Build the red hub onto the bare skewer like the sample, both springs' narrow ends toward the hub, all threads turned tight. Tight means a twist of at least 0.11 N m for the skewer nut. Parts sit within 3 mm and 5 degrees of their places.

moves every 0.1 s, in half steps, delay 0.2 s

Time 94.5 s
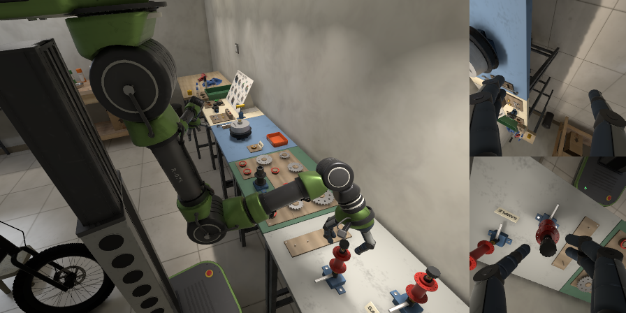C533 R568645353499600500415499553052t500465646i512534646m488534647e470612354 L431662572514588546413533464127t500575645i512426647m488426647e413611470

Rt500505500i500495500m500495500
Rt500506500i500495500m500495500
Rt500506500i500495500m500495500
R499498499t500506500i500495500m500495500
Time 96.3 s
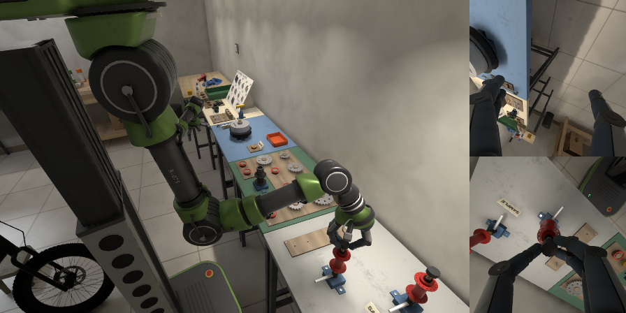C533 R568645353500600500413500550016t500484645i512517646m488517647e470612354 L431662571514588546413533464127t500575645i512426647m488426647e413611470

R497498500500584500500
R497498500500586500500
R497498500500582500500
R497498500497558500500
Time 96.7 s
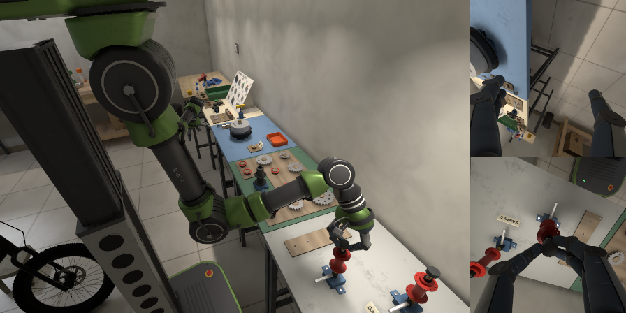C533 R568645353500600500442500581015t500484645i512516646m488517647e476611355 L431662571514588546413533464127t500575645i512426647m488426647e413611470

hold
hold
R500498500500504500500
hold
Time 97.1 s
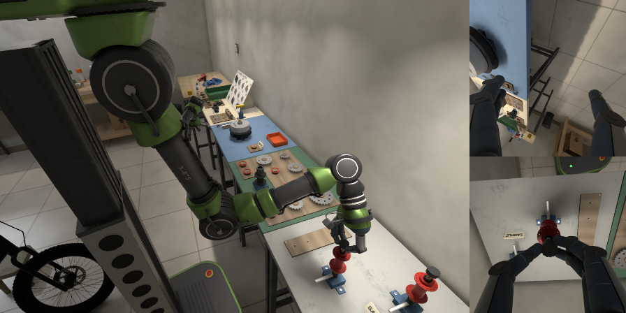C533 R568645353500600499469501595015t500484645i512516646m488517647e480610356 L431662571514588546413533464127t500575645i512426647m488426647e413611470

Rm500484493
hold
hold
R497498500501540499500
R497498500501572499500
